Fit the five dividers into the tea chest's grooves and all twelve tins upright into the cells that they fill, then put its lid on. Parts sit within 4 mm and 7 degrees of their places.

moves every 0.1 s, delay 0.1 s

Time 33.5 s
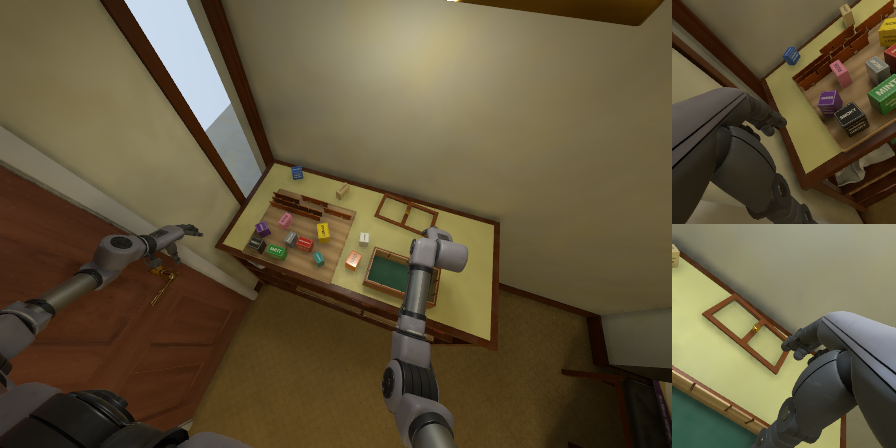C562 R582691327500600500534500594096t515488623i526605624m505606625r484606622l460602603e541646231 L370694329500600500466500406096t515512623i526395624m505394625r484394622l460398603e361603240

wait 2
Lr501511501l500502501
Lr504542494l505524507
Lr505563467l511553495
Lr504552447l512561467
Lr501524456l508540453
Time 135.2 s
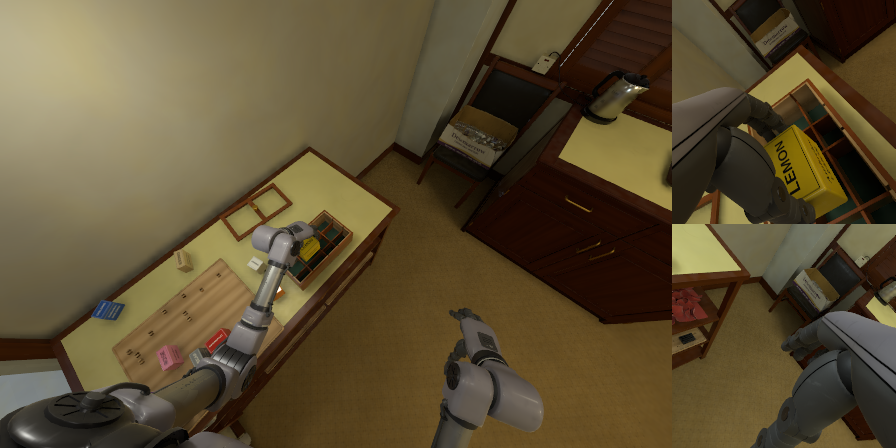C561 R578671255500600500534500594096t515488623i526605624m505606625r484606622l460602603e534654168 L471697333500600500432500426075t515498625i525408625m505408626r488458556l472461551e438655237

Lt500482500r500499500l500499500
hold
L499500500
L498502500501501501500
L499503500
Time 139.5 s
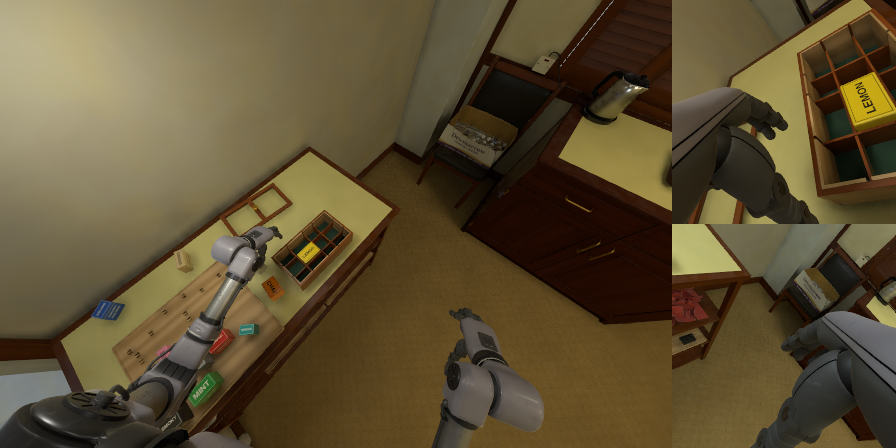C561 R578671255500600500534500594096t515488623i526605624m505606625r484606622l460602603e534654168 L434700331499600501461500408092t514506625i525400625m505400626r489460566l473462559e407651230

L433498497500483500500
L433499497500482500500
L434500497500482500500
L435501496500482500500
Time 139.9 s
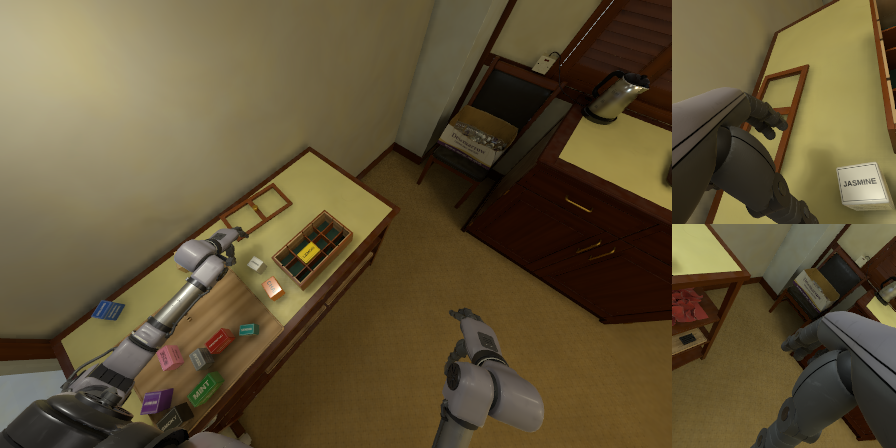C561 R578671255500600500534500594096t515488623i526605624m505606625r484606622l460602603e534654168 L404699329500600500487500401092t514506625i525400625m505400626r489460566l473462559e382637228

L434502497500482500500
L434503497500482500500
L434504497500482500500
L435505497500483501500
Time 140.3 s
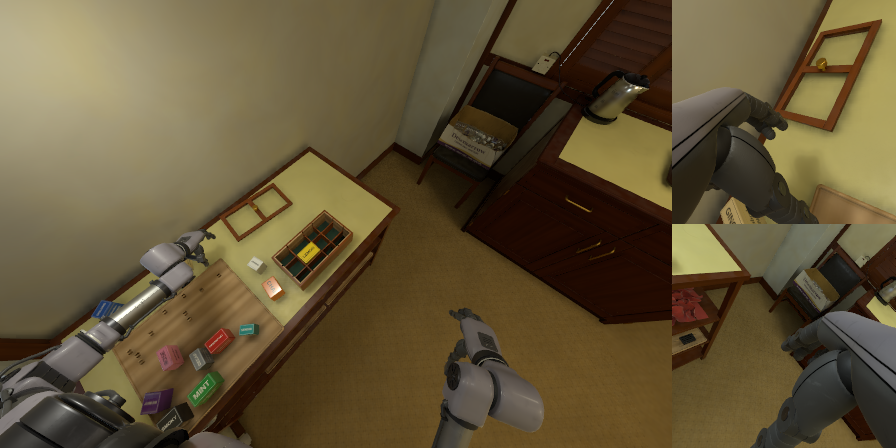C561 R578671255500600500534500594096t515488623i526605624m505606625r484606622l460602603e534654168 L372700328500600500518500402092t514506625i525400625m505400626r489460566l473462559e364618230

L437505497500483501500
L440507497500483500500
L449511497501486500500
L462516498501490501500
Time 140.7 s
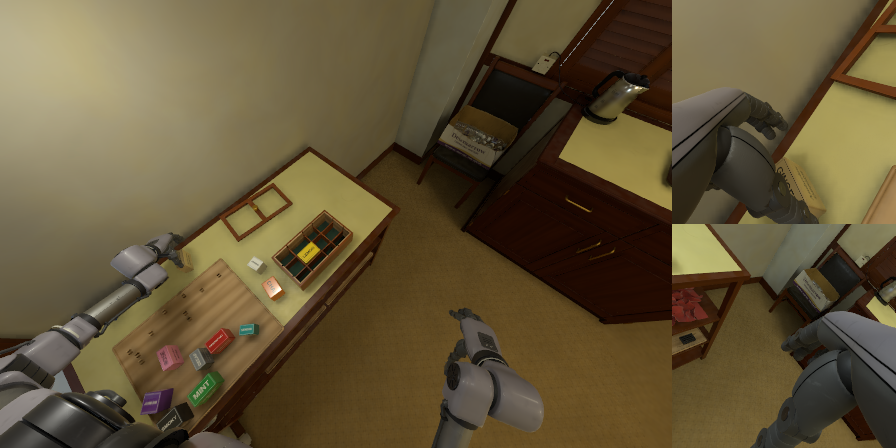C561 R578671255500600500534500594096t515488623i526605624m505606625r484606622l460602603e534654168 L346703327501600500540500408092t514506625i525400625m505400626r489460566l473462559e363615233

L479518498500494501500
L493516500
L499510500
L500504500
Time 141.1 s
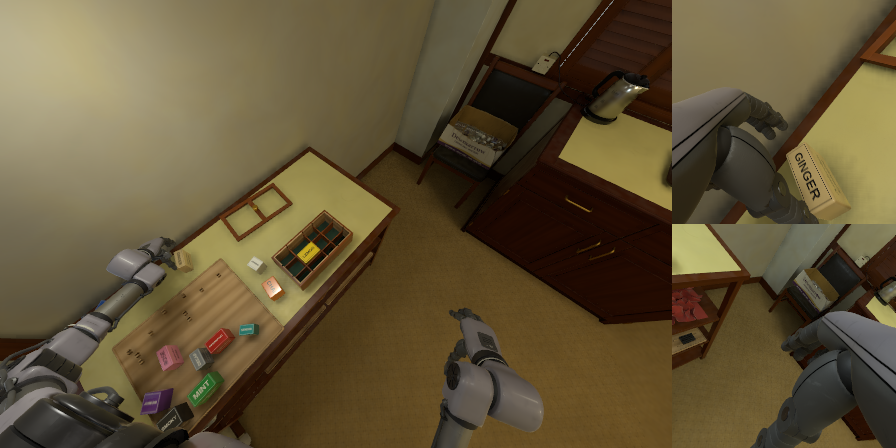C561 R578671255500600500534500594096t515488623i526605624m505606625r484606622l460602603e534654168 L340709326500600500545500411092t514506625i525400625m505400626r489460566l473462559e367621234

hold
hold
L500505500500499500500
L500510500
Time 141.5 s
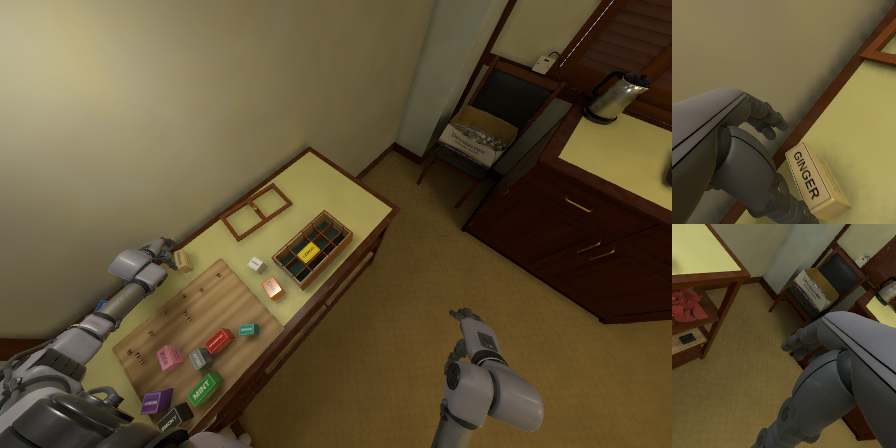C561 R578671255500600500534500594096t515488623i526605624m505606625r484606622l460602603e534654168 L340710326500600500545500411092t514506625i525400625m505400626r489460566l473462559e368623235

L500514500
L500516500i500502500m500501500
L500514500t501496500i499506500m500504500
L500511500
